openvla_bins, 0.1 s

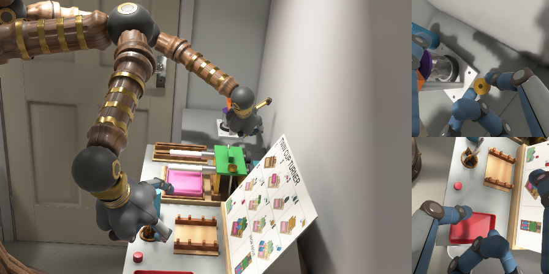R -135 208 1048, 20 54 82, 87 28 -40, 45, tips 0 -32 179, 109 0 179, 0 32 179, 26 0 113. L 151 -21 1839, 10 39 92, 97 19 -18, 25, tips 0 24 179, 110 0 179, 1 -21 181, 26 0 114. Base. Camera 826, 9 -90 -43

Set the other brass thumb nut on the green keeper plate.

128 128 128 128 128 128 59 128 128 128 128 128 128 128 128 128 128 128 128 124 127 111 128 135 132 13 128 126 128 128 128 128 128 128 128 128 128 128 128 128 128
